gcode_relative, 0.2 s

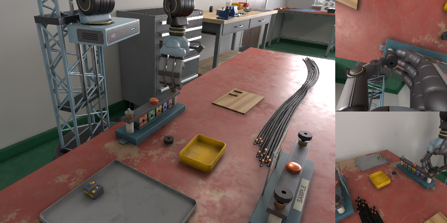R 533 -224 123, -1 -5 -100, -3 -100 5, 27, tips 0 -25 175, 30 22 177, 0 25 178, -30 20 177. Camera 812 -1107 477, -29 84 -47, 94 34 3

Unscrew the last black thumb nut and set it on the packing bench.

G91 G1 X0.7 Y0.2 Z0.3 A0.0 B0.0 C22.9 S12.0
M100 (thumb) 0.0 1.6 -0.7
M100 (middle) 0.0 0.0 -1.0
